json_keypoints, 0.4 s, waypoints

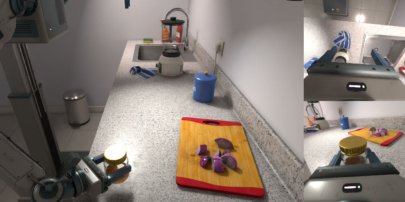R 486 -604 52, 74 66 -14, 67 -74 0, 73. L 451 377 409, 0 0 -100, 0 100 0, 110. Camera 576 -1075 529, 2 87 -49, 100 -2 0
{"right": {"points": [397.3, -683.2, 68.2, 454.4, -569.1, 51.7, 516.7, -638.3, 51.4]}, "left": {"points": [450.9, 376.7, 528.7, 451.0, 442.0, 408.8, 450.9, 312.0, 408.6]}}

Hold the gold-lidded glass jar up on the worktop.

{"right": {"points": [415.5, -658.0, 109.0, 468.6, -543.9, 92.3, 528.0, -601.6, 92.2]}, "left": {"points": [421.9, 392.6, 499.9, 451.9, 441.5, 376.1, 409.3, 319.1, 385.7]}}
